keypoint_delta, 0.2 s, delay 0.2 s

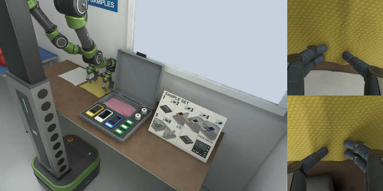R -228 965 1381, 1 100 2, 58 -2 81, 30, tips 0 -22 145, 12 25 146, -12 25 146. L -384 965 1495, 1 100 1, -58 2 -81, 31, tips 0 23 145, 12 -23 146, -12 -27 146. Base. Camera 982, 5 59 81, 100 -9 0

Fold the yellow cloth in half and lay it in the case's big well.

R500503499512500517486501481t500512497i500489498m500488498 L499503499518499524482501473t500481493i500517495m500517496 B500500500
